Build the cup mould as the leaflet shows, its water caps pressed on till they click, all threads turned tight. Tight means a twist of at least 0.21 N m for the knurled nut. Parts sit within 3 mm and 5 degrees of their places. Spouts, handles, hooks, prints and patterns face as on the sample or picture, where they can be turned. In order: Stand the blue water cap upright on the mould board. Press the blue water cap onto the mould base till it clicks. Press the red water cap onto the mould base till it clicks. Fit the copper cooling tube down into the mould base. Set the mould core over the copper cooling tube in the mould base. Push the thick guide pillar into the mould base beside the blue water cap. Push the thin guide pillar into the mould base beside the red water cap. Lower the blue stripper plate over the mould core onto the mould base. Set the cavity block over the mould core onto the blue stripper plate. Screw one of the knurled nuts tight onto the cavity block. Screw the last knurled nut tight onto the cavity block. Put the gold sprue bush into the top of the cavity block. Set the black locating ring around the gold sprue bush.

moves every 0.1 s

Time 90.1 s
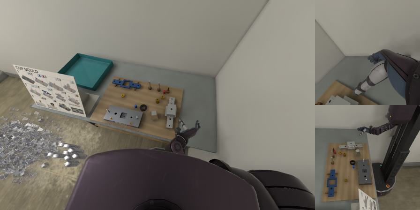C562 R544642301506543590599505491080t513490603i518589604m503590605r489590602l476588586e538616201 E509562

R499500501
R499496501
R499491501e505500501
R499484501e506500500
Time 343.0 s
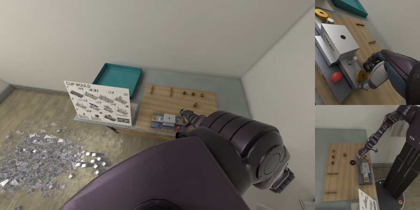C562 R544668315500600499479501598055t506502604i518570605m504570605r490570603l477573592e587598243 E472562

R485499515t509506501
R494499523t508510501
R513500526501500500500t503513500e510494522
R527500521t497514500e517485517
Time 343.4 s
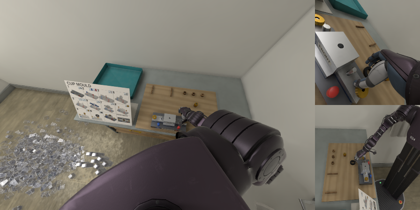C562 R542667321500600500479500598053t524505604i518570605m504571605r490571603l477573592e587600249 E472562

R524501498t493510500e514485498
R508501475t492502500
R491499471t495497500
R482499479t497492500
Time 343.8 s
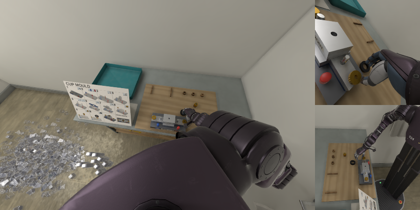C562 R547668317500600500479500598041t512517604i518570605m504571605r490571603l477573592e588596244 E472562

R478500493t503489501
R478500505t510493501
R484500516t512500501
R494500523t511506501
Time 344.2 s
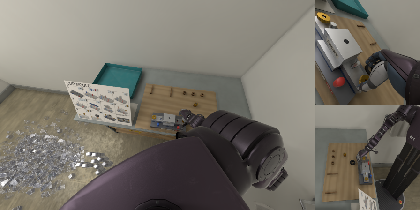C561 R541668317500600500479500598060t513498604i518570605m504571605r490571603l477573592e585600246 E472562

R513500526t505510501
R527500522t498511500
R524500501t491511501
R510501477t486504500
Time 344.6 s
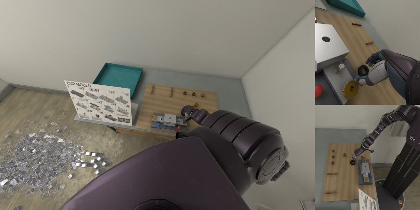C562 R548668323500600500480500598048t524510604i518570605m504571605r490571603l477573592e590597249 E472562

R493500470t491500500
R483500477t495494500
R478500492t500490501
R477500505t508492501
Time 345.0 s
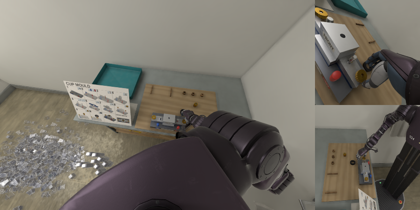C562 R545668315500600500479500598046t502512603i518570605m504571605r490571603l477573592e586598242 E472562

R483500516t513498501
R493499523t514506502
R511499528t510512501
R526500524t500514500
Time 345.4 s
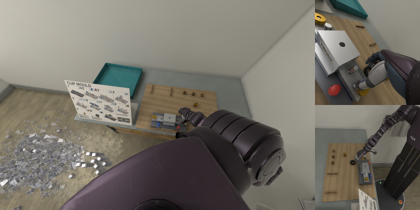C561 R542668321500600500479500598059t525499604i518570605m504571605r490571603l477573592e587601249 E472562

R524500502t493514500
R512501478t484509501
R494501470t491501500
R483500477t494493501e492504484
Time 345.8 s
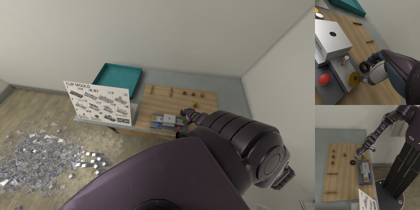C562 R547668318500600500479500598036t514521603i518570605m504571605r490571603l477573592e588597243 E472562

R478500491t500487501e491508496
R477500502t508485502e491511505
R482500513t516490502e493511513
R490500521t520500502e498507518
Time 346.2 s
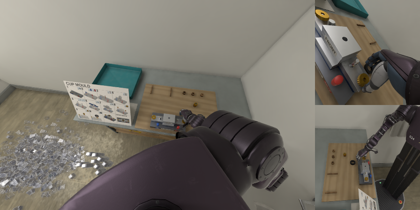C561 R542668316501600500478500598059t498499602i518570605m504571605r490571603l477573592e585600245 E472562

R506499526t523507502e507497521
R518499526t522515502
R514500508t520520501
R501501481t516518499
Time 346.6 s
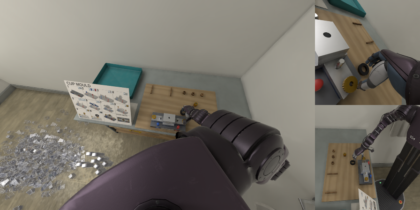C561 R547668324500600500478500598056t514501604i518570605m504571605r490571603l477573592e588597251 E472562

R490499470t508511499
R482500475t509502499
R477500488t512492501
R474500499t517487502
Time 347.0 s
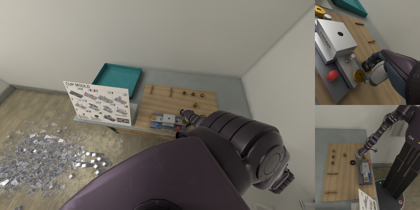C562 R544668315501600501478500598036t503522602i518570605m504571605r490571603l477573592e585598242 E472562

R476500508t524485502
R480499516t530493501
R492498526t530505500
R509500530t512510499
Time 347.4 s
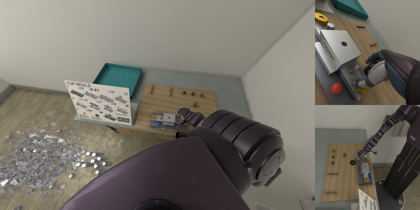C561 R541668321500600500478500598054t527504604i518570605m504571605r490571603l477573592e585602249 E472562

R525501513t493504501
R530500493t487502502
R521499486t487501501
Rt488498500
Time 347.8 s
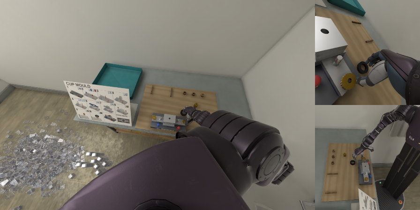C562 R550669321500600500479500598049t519509605i518570605m504571605r490571603l477573592e589596248 E472562

hold
Rt496500500
hold
hold
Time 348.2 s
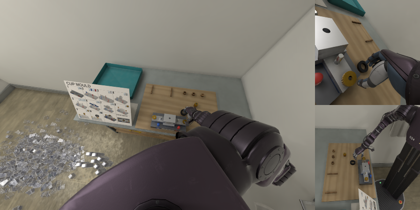C562 R550668321500600500479500598050t512508604i518570605m504571605r490571603l477573592e590596247 E472562

R494500490
R488500480
R483500479
R481499487
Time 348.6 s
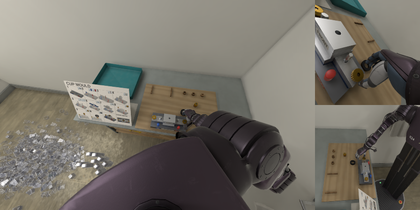C562 R547668315500600500479500598050t509508604i518570605m504571605r490571603l477573592e587597242 E472562

R480500498t504500500
R480500507t505502500
R485500515t506505500
R492499521t505508501
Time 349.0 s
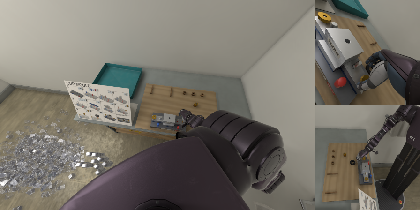C561 R541669315500600500479500598056t512501604i518570605m504571605r490571603l477573592e583601243 E472562

R504500526t501510500
R514500525t497511500
R525500511t494509500
R528500493t494503500
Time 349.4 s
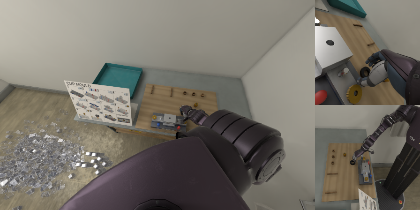C562 R544668323500600500479500598047t516511604i518570605m504571605r490571603l477573592e587600249 E472562

R515499479t497497500
R497499475e500495481
R484500480t500496500
R480501488
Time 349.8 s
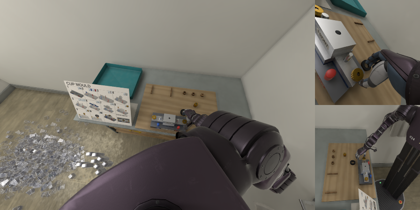C562 R547669315500600500479500598049t510509604i518570605m504571605r490571603l477573592e587597243 E472562

R479500498t503499500
R480500506t506501501
R485500515t507504501
R492499522t506508501
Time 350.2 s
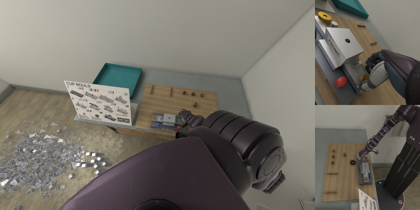C561 R541669316500600500479500598058t513500604i518570605m504571605r490571603l477573592e584601243 E472562

R503500526t502511501
R514500526t498512500
R525500512t494509500
R528500493t494503499
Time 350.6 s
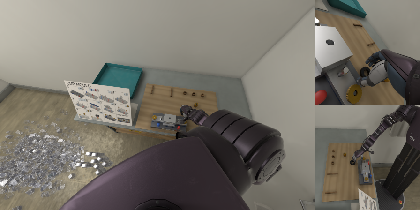C562 R545669323500600500479500598046t516511605i518570605m504571605r490571603l477573592e587600249 E472562

R514499479t497498500
R497499475t498496500
R484500480
R480500488t500497500
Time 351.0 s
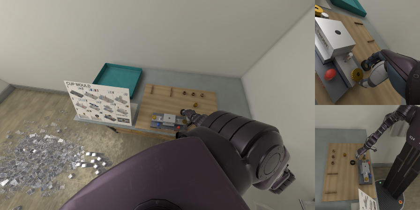C562 R547669315500600501479500598049t509509604i518570605m504571605r490571603l477573592e587598242 E472562

R479500498
R480500507t505501500
R485500515t507505501
R492500521t506508501
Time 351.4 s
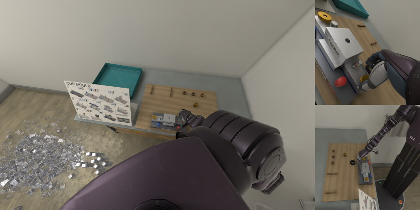C561 R541669316500600500479500598058t513500604i518570605m504571605r490571603l477573592e583602243 E472562

R503500527t503511500
R514500526t498511500
R525500512t494509500
R528500493t494503500
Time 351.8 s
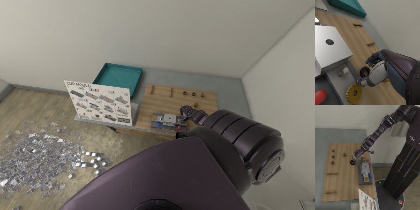C562 R544669323500600500479500598047t517510604i518570605m504571605r490571603l477573592e587600249 E472562

R514499479t497498500
R496498475t498496500
R484499480t499495500
R481500488
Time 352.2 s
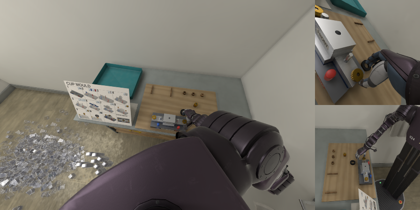C562 R547668315500600501479500598048t509509604i518570605m504571605r490571603l477573592e586598242 E472562

R479501498t504498500e491509500
R480500506t506501501
R485500515t506504501
R492500521t504507501
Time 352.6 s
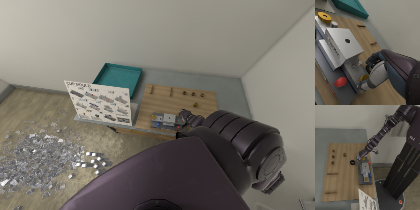C561 R541669316500600500479500598056t514501604i518570605m504571605r490571603l477573592e583602243 E472562

R504500526t501509500
R514500526t497510500
R525500513t493508500
R529500495t493503500
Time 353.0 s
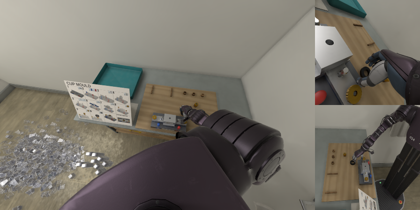C562 R545669323500600500479500598047t515511605i518570605m504571605r490571603l477573592e586600249 E472562

R521499477t497498500
R507499469t499496500
R490499470
R479499477500498499500
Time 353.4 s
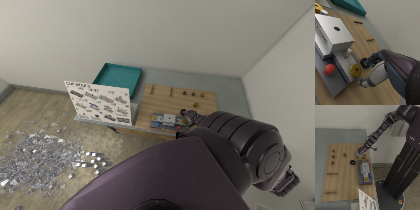C562 R549668314500600500479500598049t512509605i518570605m504571605r490571603l477573592e588596240 E472562

R481499487500488499500
R491500495500477500500
R498500500499470500500
R500501500499470500500
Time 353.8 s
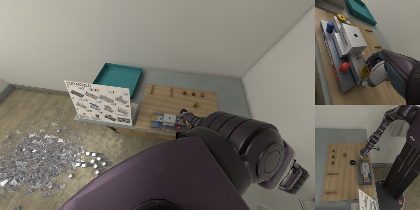C562 R545668310500600501460499592049t513508605i518570605m504571605r490571603l477573592e595590247 E472562

R499500500499480500500
hold
hold
hold
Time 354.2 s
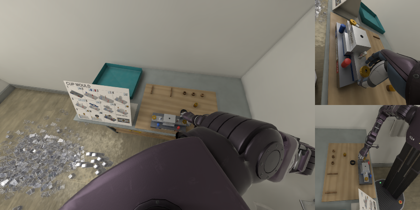C562 R545668310501600500440500580049t513508605i518570605m504571605r490571603l477573592e599585255 E472562

hold
hold
hold
hold
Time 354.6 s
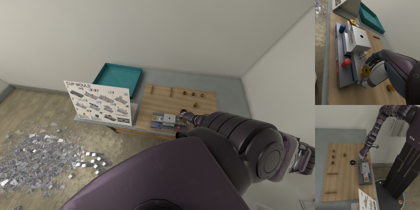C562 R545668310500600500440500580049t513508605i518570605m504571605r490571603l477573592e599585255 E472562

hold
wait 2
Rt500505500i500495500m500495500r500495500l500497500
R498500500
Ri500495500m500495500l500497499
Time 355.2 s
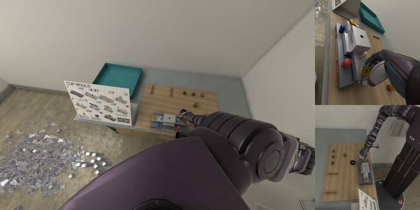C562 R545668310500600500440500580042t513512605i518566605m504567605r490567603l477570592e599585255 E472562

Rt500504500i500495500m500495500r500495500l500497499
Rt500504500i500495500m500495500r500495500l500497500
Rt500504500i500495500m500495500r500494500l500495500
Rt500504500i500495500m500495500r500494500l500494500
